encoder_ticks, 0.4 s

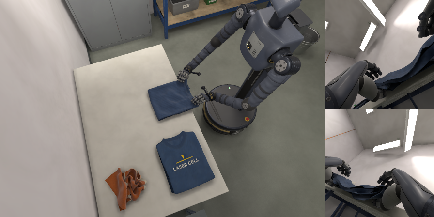R joints 15 18 -33 52 -4 71 31, 535 -97 822, 64 76 -10, 7 8 99, 43, tips 15 19 124, 21 77 125, 4 77 126, -12 74 122, -28 76 109. L joints 24 11 -83 61 -91 -98 124, 525 86 821, 96 25 -11, -10 -3 -99, 41, tips 15 -20 124, 21 -75 125, 4 -76 125, -12 -74 122, -28 -76 109. Torso joints 720. Base. Camera 902 661 2113, -11 -42 -90, -95 32 -4
2213,2253,1677,2638,2001,2860,2402,43,15,19,124,21,77,125,4,77,126,-12,74,122,-28,76,109,2322,2178,1104,2742,1012,930,3462,41,15,-20,124,21,-75,125,4,-76,125,-12,-74,122,-28,-76,109,720,0,0,2048

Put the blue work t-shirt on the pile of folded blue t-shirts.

2203,2264,1680,2667,2003,2844,2405,38,15,21,124,21,74,125,4,75,125,-12,73,122,-28,75,109,2320,2196,1103,2777,1011,929,3445,41,15,-19,124,21,-75,125,4,-76,125,-12,-75,121,-27,-77,109,720,0,0,2048
